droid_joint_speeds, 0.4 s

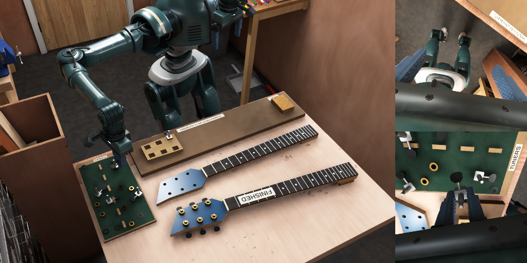R joints 76 99 -76 92 -88 90 -95, 319 -595 1043, 0 -1 -100, -100 4 0, 19. L joints 117 5 -75 100 -60 101 -79, 284 -52 1245, 0 0 -100, 0 -100 0, 110. Torso joints 464. Base. Camera 1083 -1002 2036, -49 49 -72, 71 71 0

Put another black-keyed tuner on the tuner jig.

[0.01, -0.09, 0.14, 0.31, 0.01, 0.14, -0.56, 0.88, 0.00, 0.00, 0.00, 0.00, 0.00, 0.00, 0.00, 0.00, 0.000, 0.000, 0.000, 0.000]
